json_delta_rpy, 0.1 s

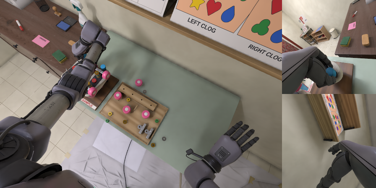R 444 -255 299, 75 -49 -44, 58 16 80, 96, tips 15 -12 123, 26 105 124, 5 106 125, -16 106 122, -40 102 103. L 461 612 157, 0 0 -100, 69 -72 0, 25, tips 15 -20 125, 22 -59 126, 5 -60 126, -11 -40 66, -27 -38 60. Base. Head 33 69. Camera 207 30 869, 30 20 -93, 54 -84 0

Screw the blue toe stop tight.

{"left": {"position": {"x": 0.5, "y": 0.1, "z": -0.3}, "rotation": {"roll": 0.0, "pitch": 0.0, "yaw": -10.8}, "grip": 0.08, "thumb": {"thumb_x": 0.1, "thumb_y": -6.8, "thumb_z": -0.9}, "index": {"index_x": -0.1, "index_y": 2.5, "index_z": 0.1}, "middle": {"middle_x": 0.0, "middle_y": 2.4, "middle_z": -0.9}, "ring": {"ring_x": 0.2, "ring_y": -0.4, "ring_z": -2.5}, "little": {"little_x": 0.0, "little_y": 0.0, "little_z": -2.0}}}
